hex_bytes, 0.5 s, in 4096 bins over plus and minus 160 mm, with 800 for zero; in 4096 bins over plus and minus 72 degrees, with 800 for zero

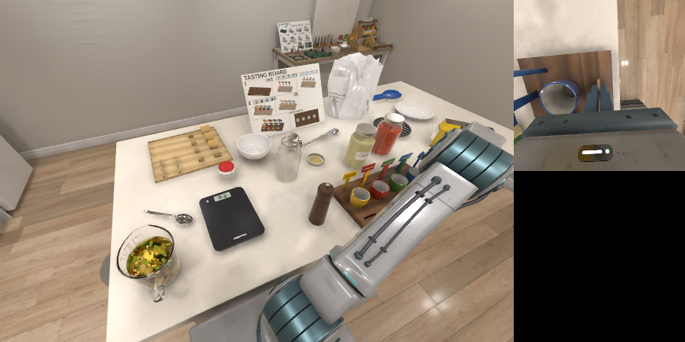R 622 596 527, 19 98 8, 39 0 -92, 4. Base. Head -24 44. Camera 642, 0 69 72, 100 0 0

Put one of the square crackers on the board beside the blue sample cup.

800800800800800800DB8800800800800800
